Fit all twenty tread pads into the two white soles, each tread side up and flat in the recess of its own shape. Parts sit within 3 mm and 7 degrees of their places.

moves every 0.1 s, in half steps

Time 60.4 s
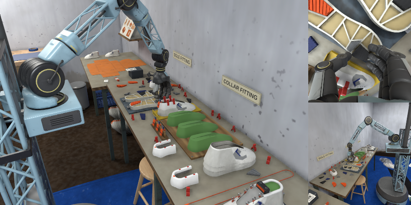C526 R509662612500600500558500581049t500464675i530532678m500537679r470532677e464507549

R500500497
hold
hold
R501502499
R500506497
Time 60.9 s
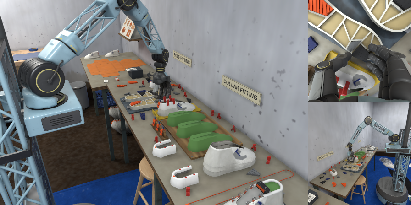C526 R509662612500600500559500581049t500464675i530532678m500537679r470532677e464507549

R500508497
R501506499
hold
R500502500t500503500m500494498
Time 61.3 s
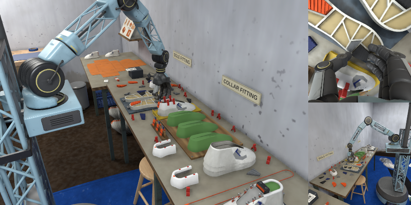C526 R509663612500600500559500581049t500464675i530532678m500537679r470532677e464507549

Rt500501500m500498500
Rt500499500m500501500
Ri500501500r500501500
Rt500499500i500502500m500501500r500502500
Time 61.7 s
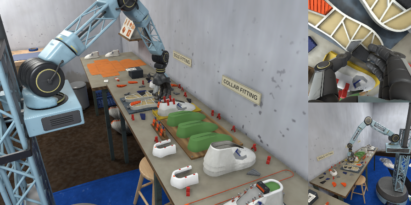C526 R509663612500600500559500581052t500463676i530532678m500538679r470532677e464507549

Rt500499500m500501500
Rt500497500i500504500m500503500r500504500
Rt500495500i500507500m500504499r500506500
Ri500507500m500502499r500506500
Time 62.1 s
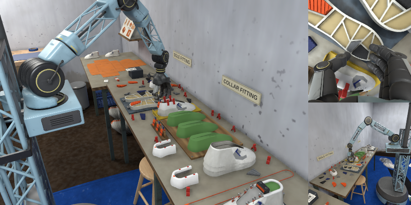C526 R509663612500600500559500581056t500461676i530536678m500540679r470536677e464507549

hold
R500498500t500498500r500503501
R500490500
R501482501
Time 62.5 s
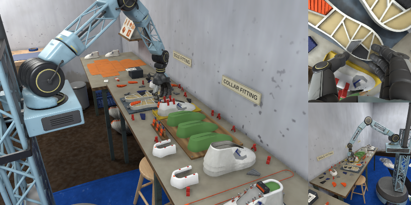C526 R509663612500600500559500581060t500458675i530540678m500541678r470541678e464507549

R508478512500490500500
R518480530500476500500t500501500i500499500m500499500r500498500
R535488560500456500500t500500501i500500501m500500501r500499500
R547494582500440500500t500503500i500499500m500498500r500498500
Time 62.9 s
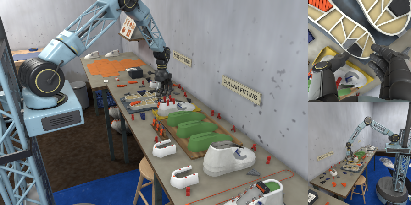C526 R512659618500600500544500590059t500458676i530540678m500541678r470540678e466509549

R556500596500428500500t500501500i500499500m500499500
R559504601500424500500r500499500
R556508596501430499500t500503500i500498500m500498500r500498500
R550512587501436499500t500501500i500499500m500499500
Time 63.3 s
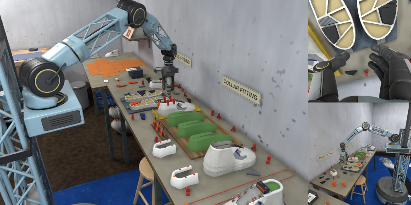C526 R524659638499600499494501600057t500459676i530539678m500540678r470539678e474529554

R545514578503442500500r500499500
R538518568503450500500t500504500i500498500m500498500r500498500
R535522560501456499500t500500501i500500501m500499500r500499500
R527522553501462499500t500503500i500498500m500498500r500498500
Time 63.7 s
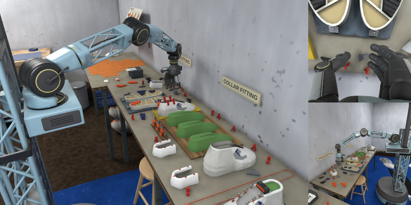C526 R533662653499600499457500590053t500462676i530538678m500538678r470537678e476551562

R521526539501472499500t500499500i500499500r500499500
R514524524501482499500
R505514510
R503506503
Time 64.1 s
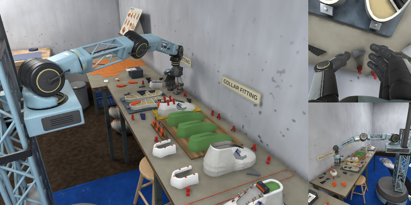C526 R536667658499600499444500583053t500461676i530538678m500537678r470537678e474566566

hold
hold
hold
hold
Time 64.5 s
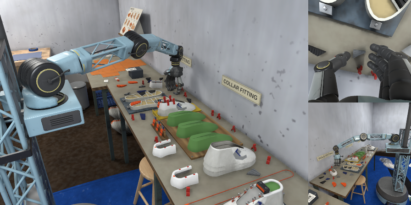C526 R536667658500600500444500583053t500461676i530537678m500537678r470537678e474566566

R501512499
R501524499500502500500
R500528497
R500520500
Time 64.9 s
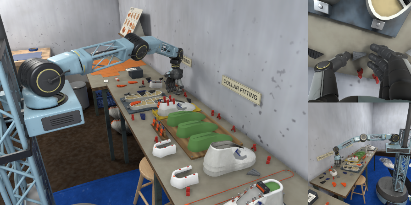C526 R536672658500600499445500584053t500461676i530537678m500537678r470537678e474568567

R500512500
R500508500
hold
Rr500501500
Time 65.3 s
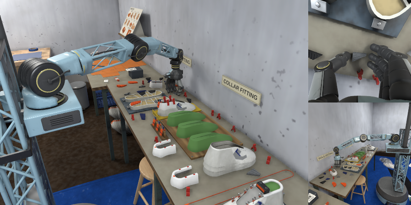C526 R536673658500600500445500584053t500461676i530537678m500537678r470536678e474570567

R499504499500500500500
Rt500504500i500496500m500497500r500497500
Rt500507500i500493500m500493500r500493500
Rt500511500i500490500m500490500r500490500
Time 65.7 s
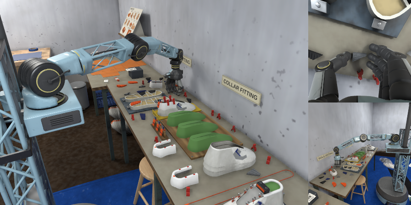C526 R536673658500600500445500584046t500464676i530533678m500533678r470532678e474569566

Rt500502500i500499500m500499500r500499500
R500504500t500506499i500498500m500498500r500498500
Rt500507498i500498499m500498499r500498499
Rm500496499
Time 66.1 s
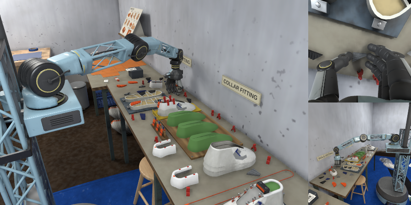C526 R536673658500600500445500584039t500468675i530530678m500531678r470529677e474569567

Ri500497500
Rr500499500
Ri500499500
Rm500496499
R497494497
R493476493500502500500
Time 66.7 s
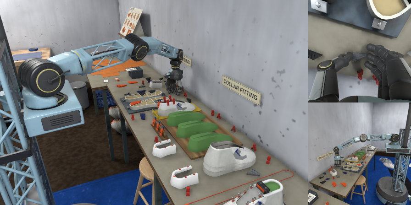C526 R536673658500600500445500584038t500469675i530527677m500531678r470527677e474569566

R487458485500504500500r500499500
R475450471500506500500
R465450462500508500500m500495499e514390461
R453456454500512500500i500499500e513390454
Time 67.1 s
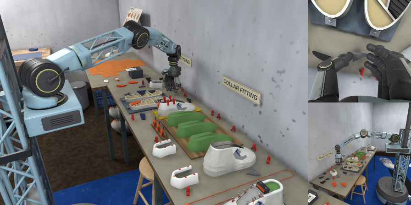C526 R531664653501600500449500586038t500469675i530527677m500531678r470526677e476550561

R446466444499514501500e504394455
R440474438499514501500
R434482430500516503500
R425490422500518503500
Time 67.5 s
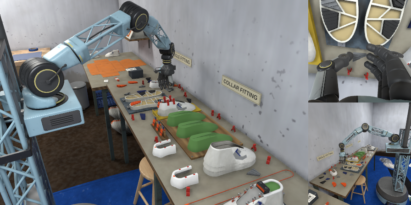C526 R519658641501600501458500591038t500469675i530527677m500531678r470526677e476527552

R424500418499518501500
R427508423499518501500
R444516443499514501500
R466518463499510501500
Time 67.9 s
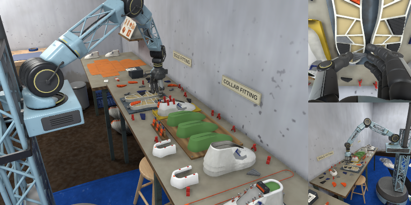C526 R504659625501600501470499595038t500469675i530526677m500531678r470526677e471512546

R482514484
R493510493
hold
hold
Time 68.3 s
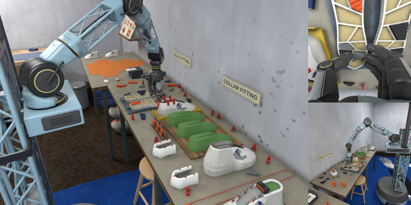C526 R502662623500600500471500596038t500469675i530526677m500531678r470526677e470511546

hold
hold
R500504500
R501506499500498500500
R501506499
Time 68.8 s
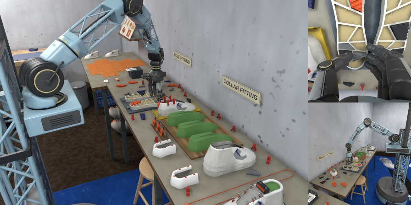C526 R502662623500600500471500596038t500469675i530526677m500531678r470526677e471512547

R500504500
hold
R500502500t500503500m500496500
Rt500501500m500499500
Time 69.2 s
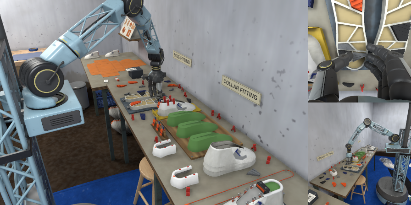C526 R502663623500600500470500596038t500470675i530526677m500531678r470526677e471513547

Rt500499500m500500499
Ri500501500m500500499r500501500
Rt500499500i500502500m500501500r500502500
Rt500499500
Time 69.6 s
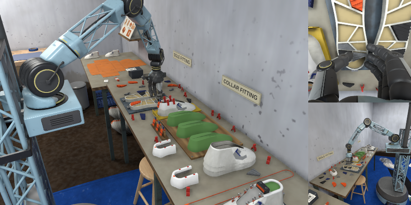C526 R502663623500600500471500596041t500468675i530527677m500532678r470527677e471513547

Rt500497500i500504500m500503500r500504500
Rt500496500i500505500m500503500r500505500
Rt500496500i500506500r500505500
Rm500501500r500504500
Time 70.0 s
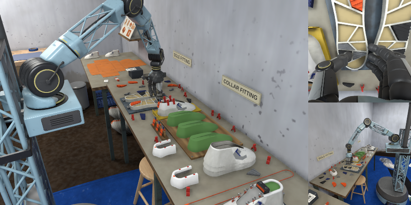C526 R502663623500600500471500596047t500465676i530532678m500535678r470532677e471513547

R500498500t500498500r500503500
R500492500r500502500
R499484501r500501500
R486480509500504500500r500500501
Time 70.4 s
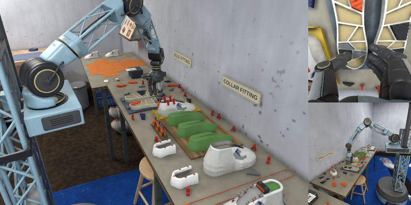C526 R502662623500600500471500596048t500463676i530535678m500535678r470535677e470512546

R470482521500508500500
R443486540500514500500
R423490557500518500500
R409494568500522500500
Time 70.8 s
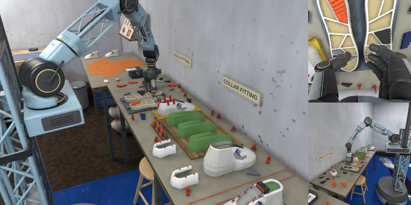C526 R492659631500600501480499598049t500463676i530535678m500535678r470535678e463510552

R404496574499522501500i500500501
R401500574499524501500
R404502574500524500500
R402506573501524499500
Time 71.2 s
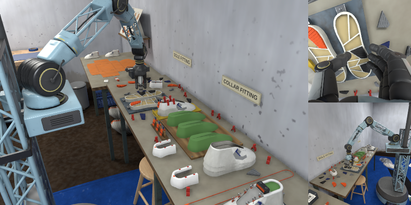C526 R472658646499600500497500600049t500463676i530535678m500535678r470535678e451511563

R403508571501522499500
R409520565500522500500
R421528558500518500500
R450534539500512500500
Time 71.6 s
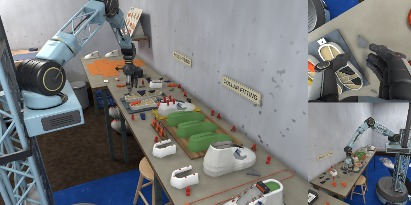C526 R453662660500600500512500599049t500463676i530535678m500535678r470535678e438517574

R474532519
R493522504501502501500
R499510501
hold
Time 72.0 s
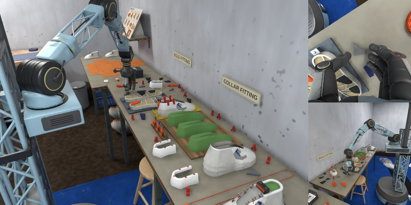C526 R450667663500600500515500599049t500463676i530535678m500535678r470535678e436521578

hold
R500500500
hold
R500502500
R500512497
R500524497
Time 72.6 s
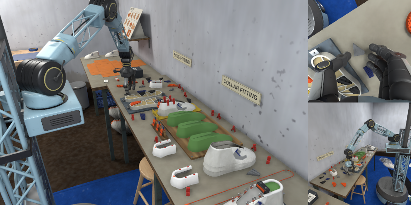C526 R450668663499600500515500599049t500463676i530535678m500535678r470535678e436522578

R500526497
R500520500
R500512500
R501508499
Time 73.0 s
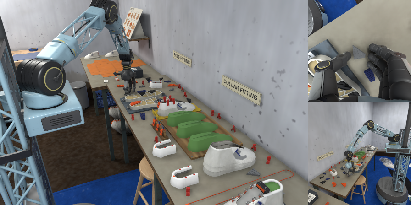C526 R449672663499600500515500599049t500463676i530535678m500535678r470535678e436525579

R500506497r500501500
hold
hold
R501504499499500499500t500501500i500498499m500499500r500499500
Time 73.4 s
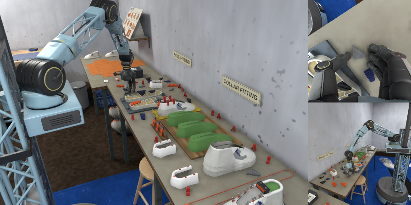C526 R449673663500600501515499599048t500463676i530535678m500535678r470534678e437524579

Rt500505500i500494500m500495500r500495500
Rt500508500i500491500m500492500r500492500
Rt500511500i500495500m500490500r500490500
Rt500504500i500495500m500496500r500495500
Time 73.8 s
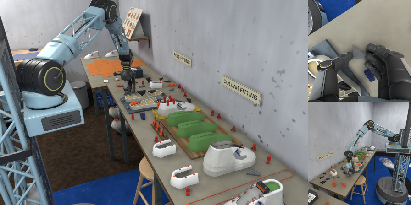C526 R449673663500600500515500599034t500470676i530529678m500528678r470526678e436525579

Rt500505500i500495500m500500501r500496500
Rt500501500i500499500m500499500r500501500
Rt500504499m500497500r500499500
Rt500505498i500500499m500496499
Rr500498499
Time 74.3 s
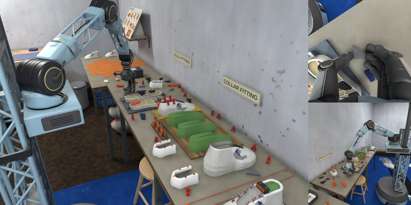C526 R449673663500600500515500599033t500471676i530526678m500527678r470525678e436525579

Rt500506498i500498499m500496499r500498499
Rt500505499
hold
R500500497
R503482494500494500500
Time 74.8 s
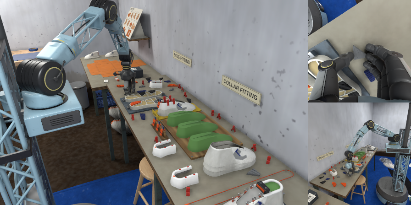C526 R449673663500600500514500599033t500472675i530525677m500528678r470523677e436524579

R511460488500484500500
R529436469500462500500
R543432448499438501500
R556440437499420501500
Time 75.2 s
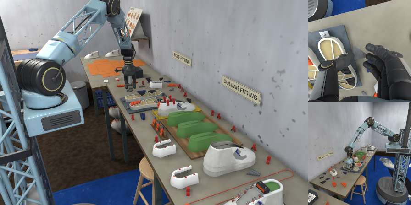C526 R456660655500600500482500598033t500472675i530525677m500528678r470523677e442515572

R558456431499412501500
R560470430499410501500
R560480430499410501500
R561488431500410500500e578492428
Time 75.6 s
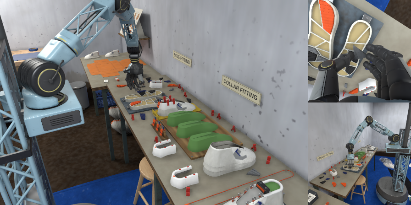C526 R468655641500600500426500567033t500472675i530525677m500528678r470523677e456508557

R560494430500410500500e575498428
R560502430499410501500m500494498e573504431
R558508431499410501500
R556518434500414500500
